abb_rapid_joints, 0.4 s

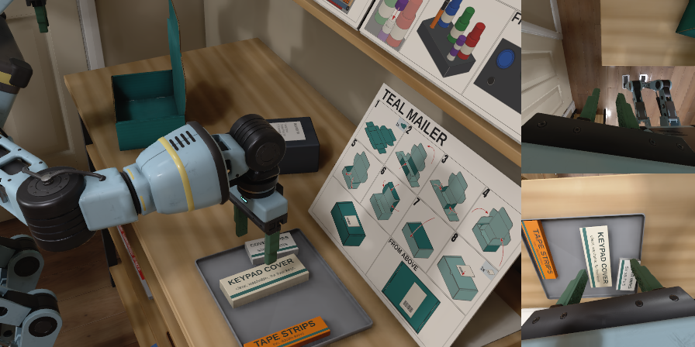R joints 146 77 -107 79 -86 97 -8, 480 -593 907, -1 1 -100, -15 99 1, 76. L joints 151 81 -88 135 -65 107 -136, 328 340 982, 1 -1 -100, -25 -97 0, 30. Torso joints 312. Base. Camera 108 -1347 1667, 37 72 -59, 89 -45 0
T_ROB_R: MoveAbsJ [146.3,77.0,-106.9,78.6,-85.7,97.2,-7.6], vmax, fine, tool0;
T_ROB_R: g_MoveTo 76.3;
T_ROB_L: MoveAbsJ [151.4,80.5,-87.8,135.3,-64.7,106.8,-135.9], vmax, fine, tool0;
T_ROB_L: g_MoveTo 30.1;
Set_torso [312.4];
Set_base [0.0,0.0,0.0];

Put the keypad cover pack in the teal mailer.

T_ROB_R: MoveAbsJ [144.8,76.1,-106.8,73.9,-86.4,95.8,-3.0], vmax, fine, tool0;
Set_base [-0.1,0.0,0.0];
